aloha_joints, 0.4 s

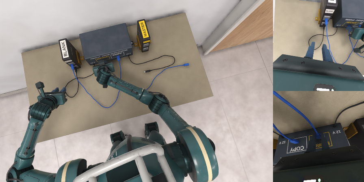R joints 41 -8 -52 65 -3 -73 52, 587 58 62, 62 0 -78, -1 100 -1, 17. L joints 19 59 -19 125 51 -79 28, 460 290 188, 54 -12 -83, -21 -98 0, 26. Torso joints 447. Base. Camera 216 -47 1054, 16 -4 -99, -26 -97 -1
[0.330, 1.027, -0.323, 2.184, 0.892, -1.381, 0.488, 0.23, 0.722, -0.147, -0.903, 1.134, -0.054, -1.280, 0.915, 0.15, 0.447, 0.000, 0.000, 0.000]

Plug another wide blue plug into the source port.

[0.335, 1.023, -0.326, 2.178, 0.891, -1.382, 0.484, 0.23, 0.751, -0.163, -0.891, 1.066, -0.048, -1.236, 0.905, 0.00, 0.446, 0.000, 0.000, 0.000]
